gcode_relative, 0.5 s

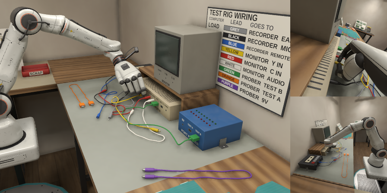R 686 -84 32, 30 -24 -92, -13 -97 21, 0, tips 21 54 154, 26 78 157, 9 64 89, -15 61 80, -32 60 72. Base. Camera 223 -1093 519, 39 83 -40, 90 -43 0

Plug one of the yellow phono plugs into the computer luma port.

G91 G1 X2.4 Y-0.6 Z-0.5 A-0.2 B-0.1 C0.8 S0.0
M100 (thumb) -1.1 -9.1 5.8
M100 (index) -2.3 8.7 7.0
M100 (middle) 0.0 1.0 -1.6
M100 (ring) 0.2 0.4 -1.6
M100 (little) 0.9 0.0 0.4
